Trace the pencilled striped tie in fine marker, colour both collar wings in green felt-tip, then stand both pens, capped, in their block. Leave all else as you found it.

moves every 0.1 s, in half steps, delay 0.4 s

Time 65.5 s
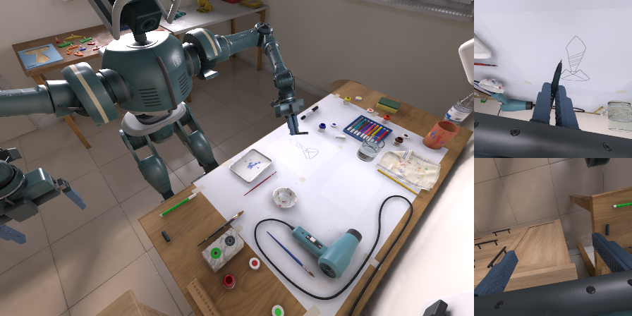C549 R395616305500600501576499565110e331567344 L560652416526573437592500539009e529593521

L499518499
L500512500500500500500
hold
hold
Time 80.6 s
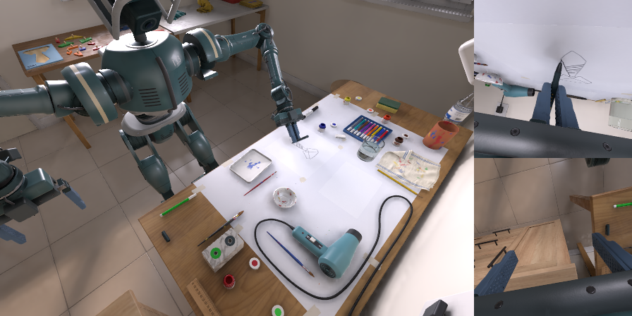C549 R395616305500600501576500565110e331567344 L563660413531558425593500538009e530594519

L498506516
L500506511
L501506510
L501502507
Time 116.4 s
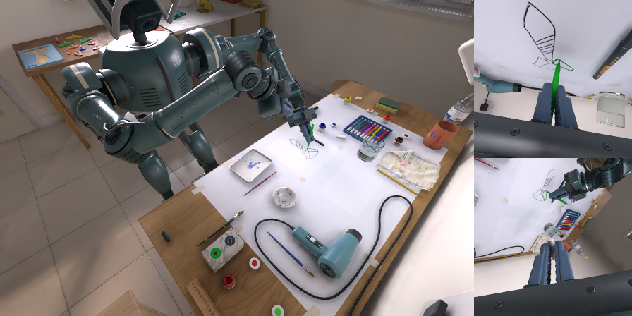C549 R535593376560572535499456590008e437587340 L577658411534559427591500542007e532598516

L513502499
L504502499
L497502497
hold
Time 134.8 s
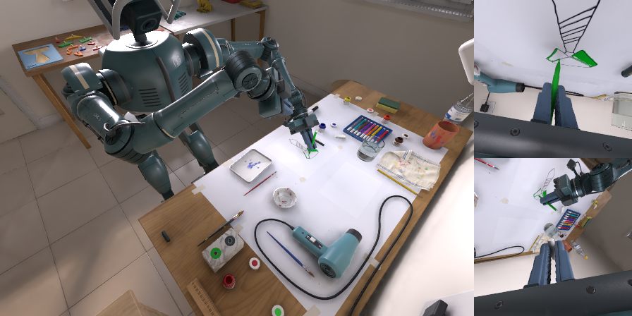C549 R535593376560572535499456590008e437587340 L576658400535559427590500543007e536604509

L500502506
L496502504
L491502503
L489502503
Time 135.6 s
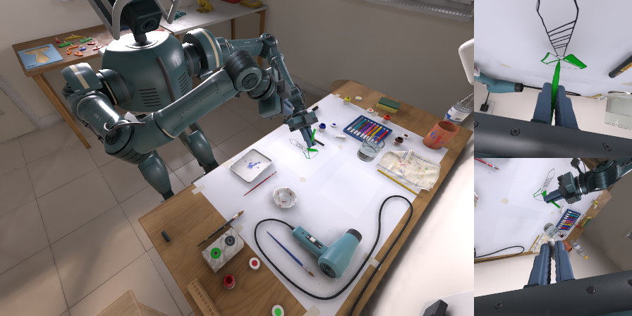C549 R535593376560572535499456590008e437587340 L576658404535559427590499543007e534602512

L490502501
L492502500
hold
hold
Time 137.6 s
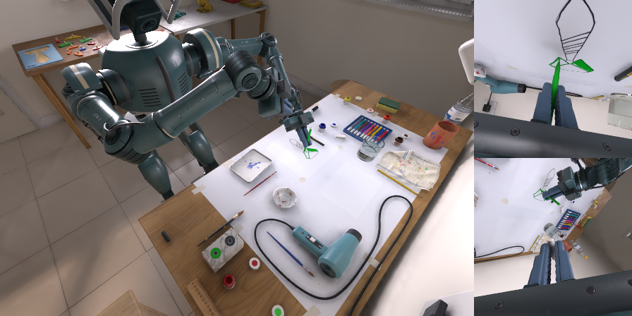C549 R535593376560572535499456590008e437587340 L572658404535559427590500543007e534602513

hold
L496502493
L493502490
L500502494
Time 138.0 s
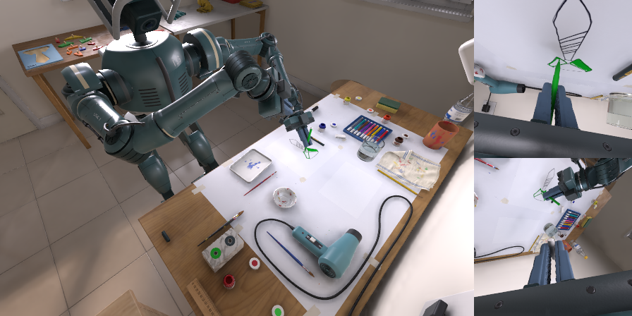C549 R535593376560572535499456590008e437587340 L573658404535559427590500543007e534602513

L507502502
L511502509
L511502509
L504502502
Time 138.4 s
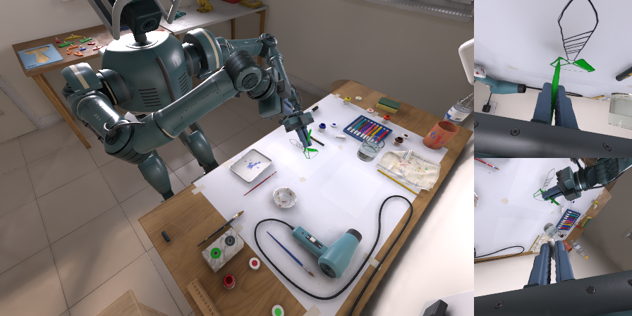C549 R535593376560572535499456590008e437587340 L572658403535559427590499543007e534602512

L499502493
L493502487
L490502487
L499502496
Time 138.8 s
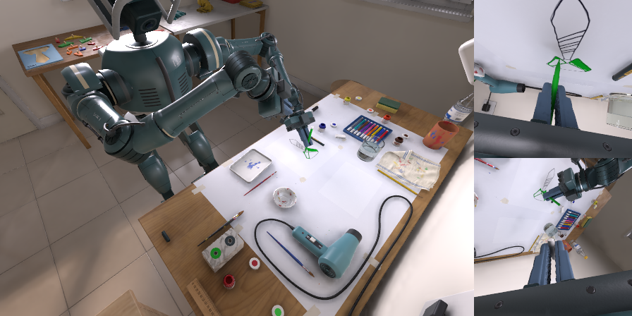C549 R535593376560572535499456590008e437587340 L573658404535559427590500543007e534602513

L507502504
L515502510
L515502510
L506502503
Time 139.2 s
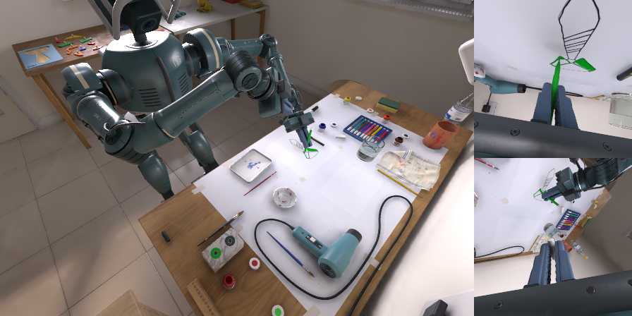C549 R535593376560572535499456590008e437587340 L572658403535559427590499543007e534603512

L496502493
L489502486
L488502484
L497502494
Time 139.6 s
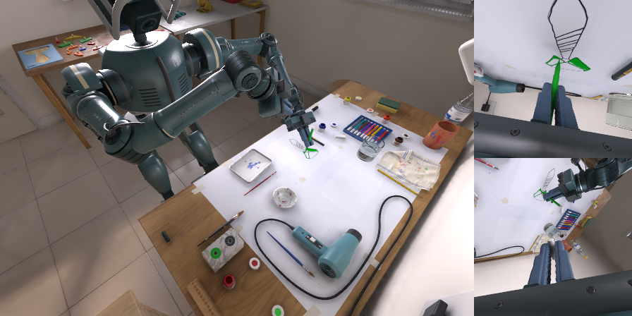C549 R535593376560572535499456590008e437587340 L574658404535559427590500543007e534602512

L510502504
L517502512
L517502515
L506502503
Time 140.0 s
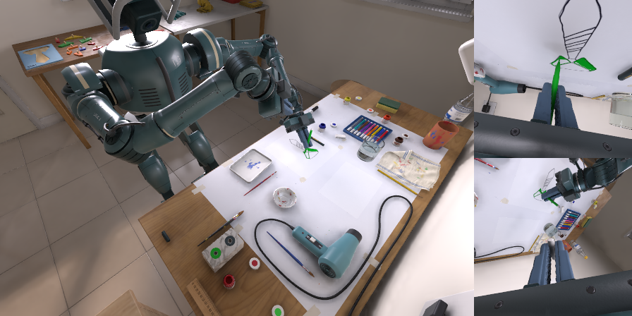C549 R535593376560572535499456590008e437587340 L572658402535559427590499543007e534603511

L493502490
L486502483
L488502484
L497502494
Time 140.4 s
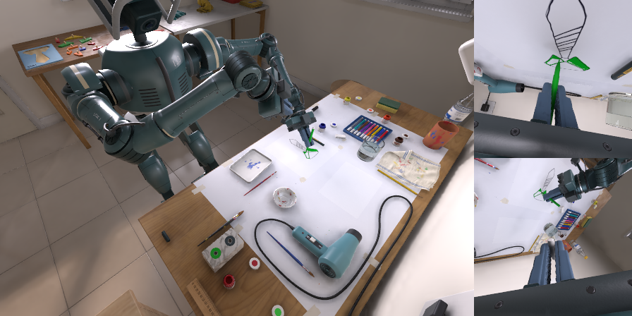C549 R535593376560572535499456590008e437587340 L575658404535559427590500543007e534602512

L511502506
L519502515
L518502516
L506502503
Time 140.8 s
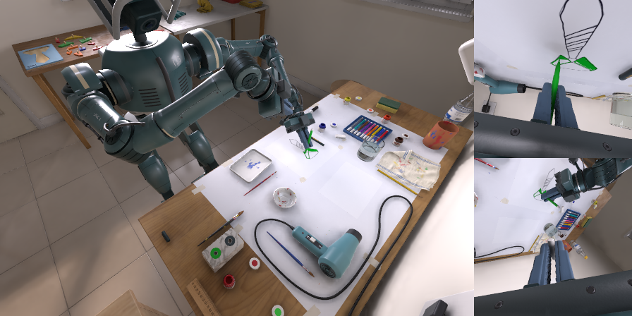C549 R535593376560572535499456590008e437587340 L572658402535559427590499543007e535603511

L492502488
L484502480
L485502481
L497502494
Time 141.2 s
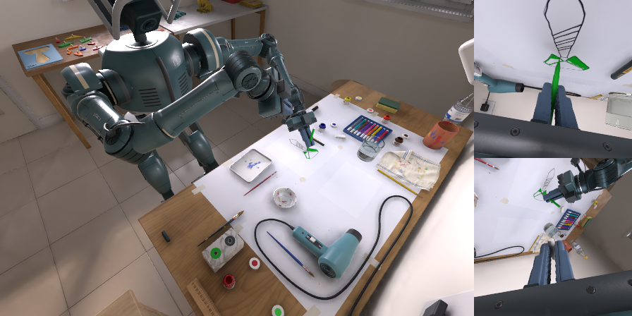C549 R535593376560572535499456590008e437587340 L575658404535559427590500543007e534602512

L513502507
L522502518
L519502517
L507502504
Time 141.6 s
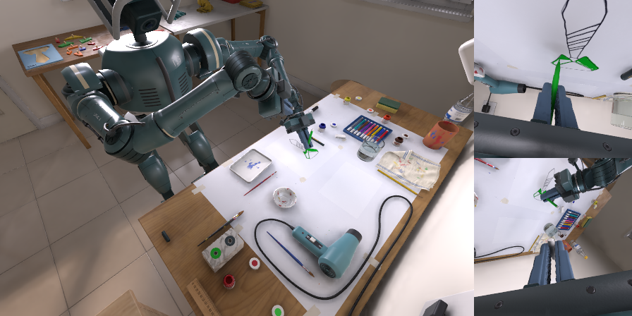C549 R535593376560572535499456590008e437587340 L572658401535559427590499543007e535604511

L492502488
L482502478
L484502480
L497502494
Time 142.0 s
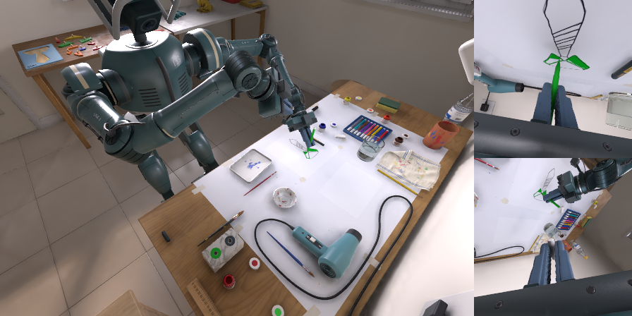C549 R535593376560572535499456590008e437587340 L575658404535559427590500543007e534603512

L514502509
L524502519
L524502519
L507502504
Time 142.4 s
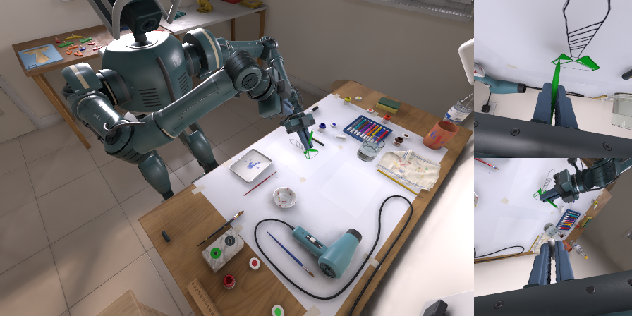C549 R535593376560572535499456590008e437587340 L573658401535559427590500543007e535604510

L490502487
L479502475
L481502477e507504487
L496502493e504496493
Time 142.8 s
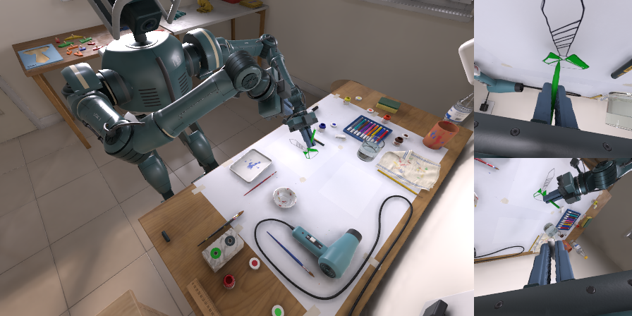C549 R535593376560572535499456590008e437587340 L576658404535559427590500543007e534603511

L512502510e498492504
L522502520
L522502520
L507502504
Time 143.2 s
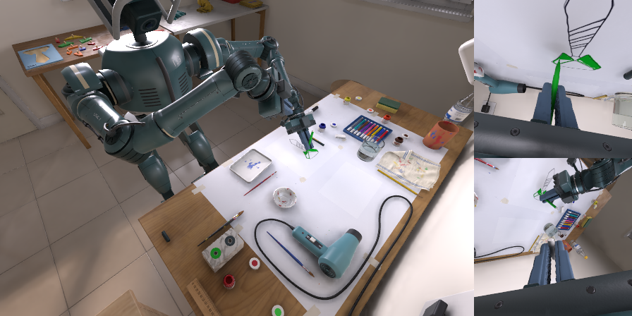C549 R535593376560572535499456590008e437587340 L573658400535559427590499543007e535604510

L490502487
L479502475
L479502475
L495502491
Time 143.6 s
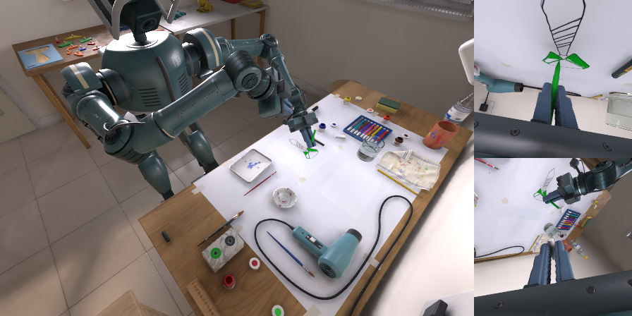C549 R535593376560572535499456590008e437587340 L576658403535559427590500543007e535602511

L510502507
L521502519
L521502519
L507502504
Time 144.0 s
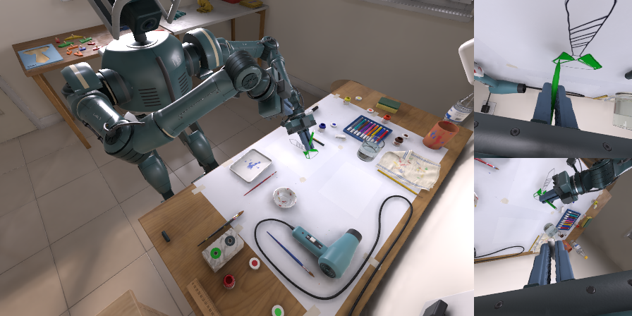C549 R535593376560572535499456590008e437587340 L573658399535559427590500543007e536604509

L490502487
L481502477
L482502478
L496502493
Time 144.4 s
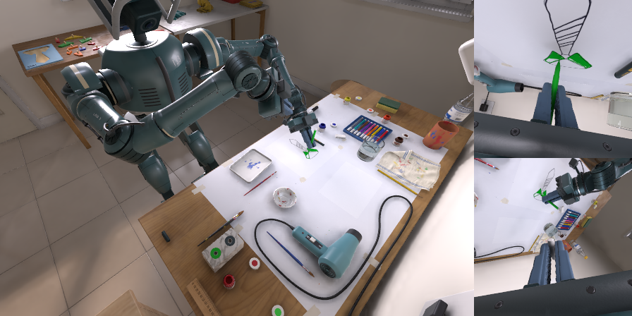C549 R535593376560572535499456590008e437587340 L576658402535559427590500543007e535603510

L510502507
L519502517
L519502517
L507502504
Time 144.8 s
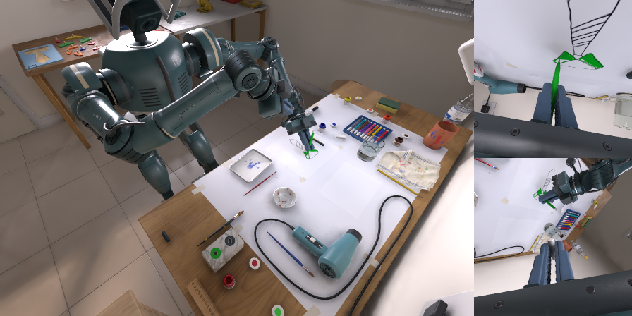C549 R535593376560572535499456590008e437587340 L573658399535559427590500543007e536605509

L493502490
L490502487
hold
hold
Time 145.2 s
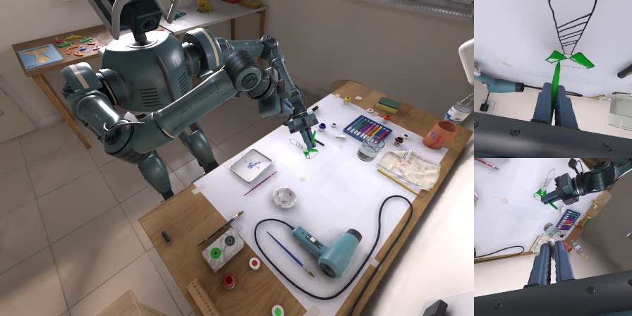C549 R535593376560572535499456590008e437587340 L576658401535559427590500543007e535603510

hold
L490502490
L486502483
L496502493
L510502507
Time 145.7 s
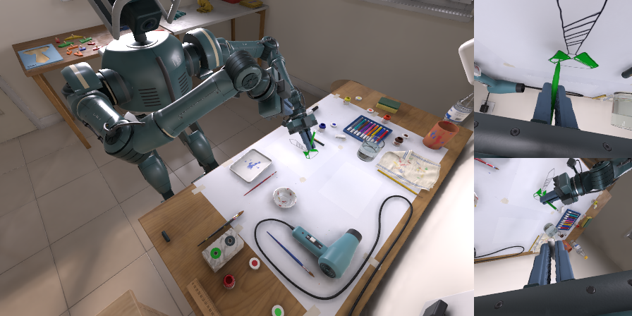C549 R535593376560572535499456590008e437587340 L575658400535559427590500543007e536604509

L519502517
L519502517
L506502503
L492502488
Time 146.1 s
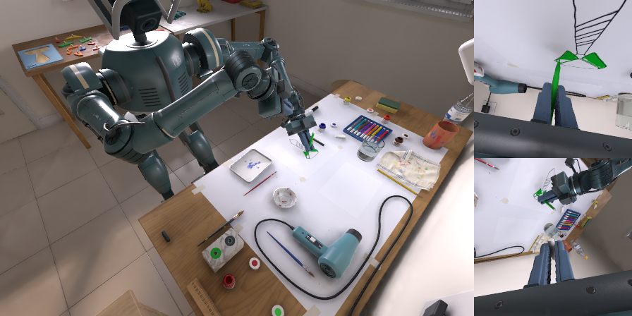C549 R535593376560572535499456590008e437587340 L573658398535559427590500543007e536605508

L482502478
L484502480
L496502493
L510502507
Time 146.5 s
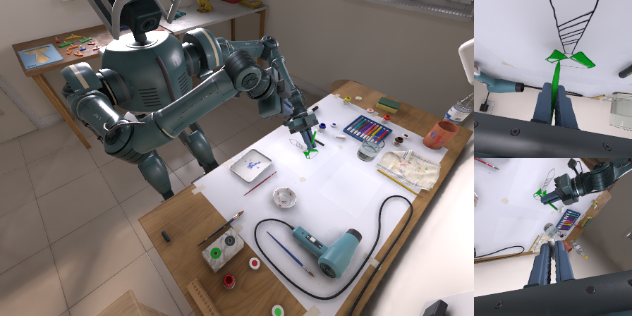C549 R535593376560572535499456590008e437587340 L576658401535559427590500543007e536604509

L518502516
L519502517
L507502504
L493502490
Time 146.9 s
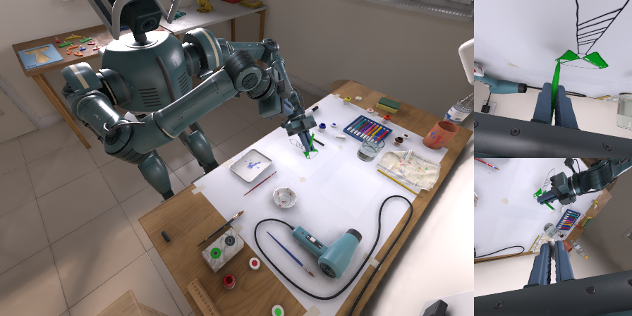C549 R535593376560572535499456590008e437587340 L573658397535559427590500543007e536606508

L484500480
L484500480
L496500493
L510502507
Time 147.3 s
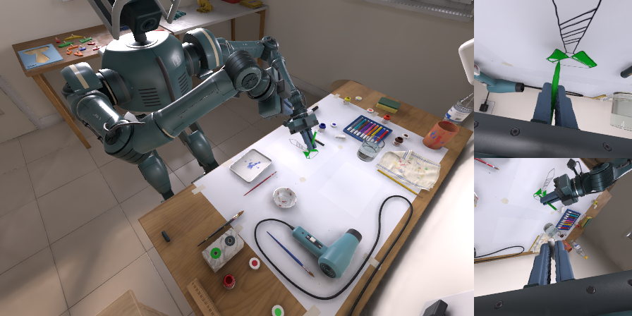C549 R535593376560572535499456590008e437587340 L576658400535559427590500543007e536605509

L518502516
L517502515
L506502503
L492500488
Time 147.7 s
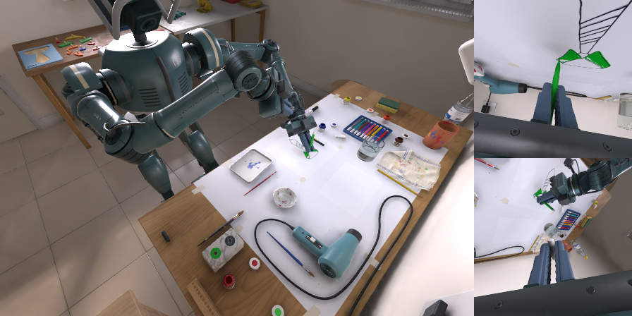C549 R535593376560572535499456590008e437587340 L573658397535559427590500543007e536606507

L484500480
L485500481
L497500494
L510500507
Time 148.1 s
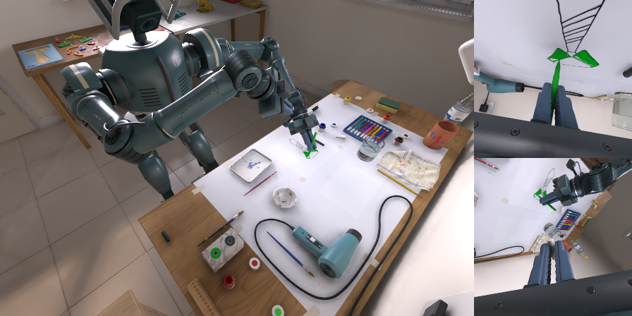C549 R535593376560572535499456590008e437587340 L576658399535559427590500543007e536605508

L517502515
L514502515
L503502503
L493502490
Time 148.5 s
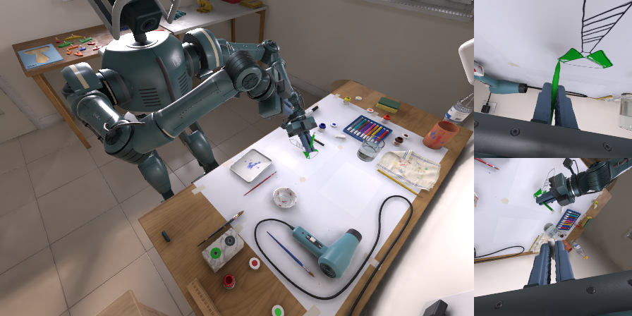C549 R535593376560572535499456590008e437587340 L573658396535559427590500543007e537607507

L486502483
L486502483
L494502494
L507502507
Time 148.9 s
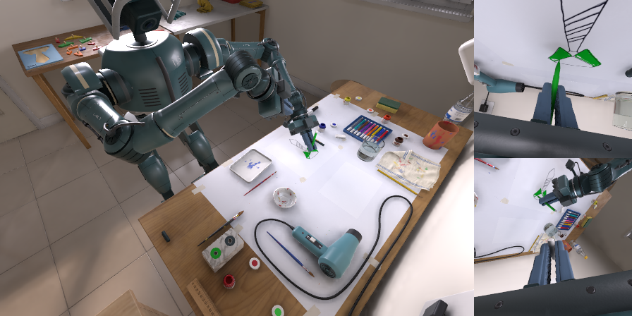C549 R535593376560572535499456590008e437587340 L576658398535559427590500543007e536606508

L515502513
L515502513
L506502503
L496502493
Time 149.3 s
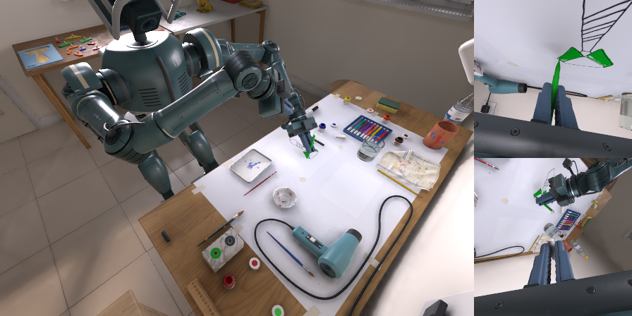C549 R535593376560572535499456590008e437587340 L574658396535559427590500543007e537607506

L489502486
L488502484
L496502493
L506502503
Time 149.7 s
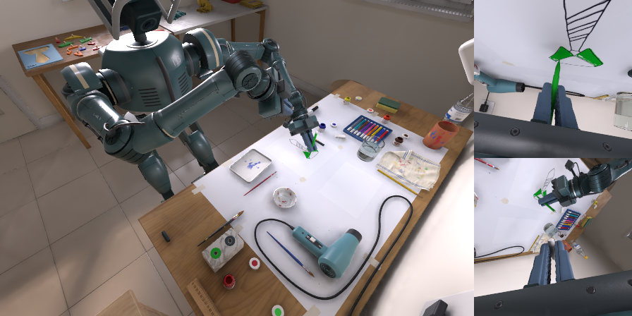C549 R535593376560572535499456590008e437587340 L576658398535559427590500543007e536606507

L511502509
L512502510
L506502503
L497502494
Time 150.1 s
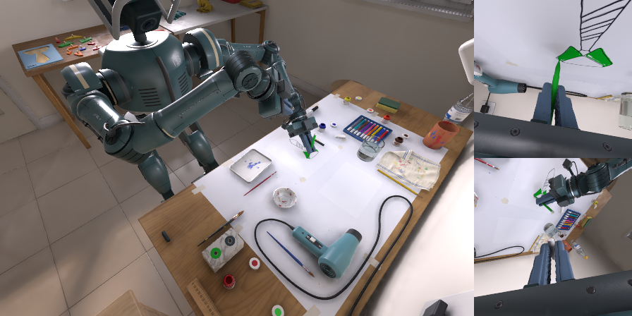C549 R535593376560572535499456590008e437587340 L574658395535559427590500543007e537607506

L493502490
L493502490
L501502499
L508500506
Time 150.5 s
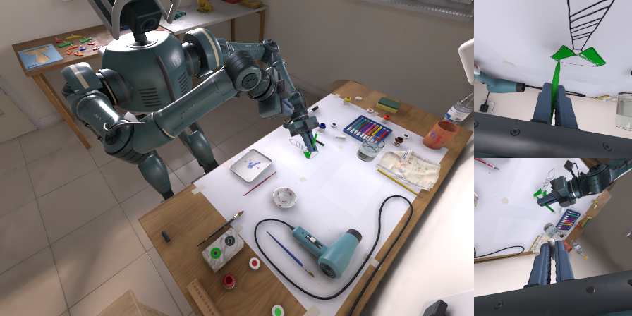C549 R535593376560572535499456590008e437587340 L576658397535559427590500543007e537607507

L506502503
L496502493
L496502493
L502500496
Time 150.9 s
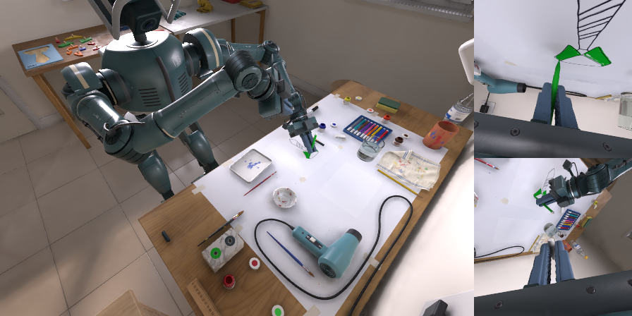C549 R535593376560572535499456590008e437587340 L575658396535559427590500543007e537607506

L503498500
L501492501
L500486503
L501482510
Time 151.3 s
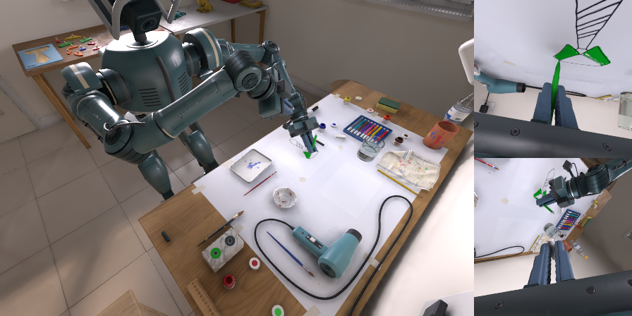C549 R535593376560572535499456590008e437587340 L575658395535559427590500543007e537608506

L501480527
L500478541
L499482545
L499488540
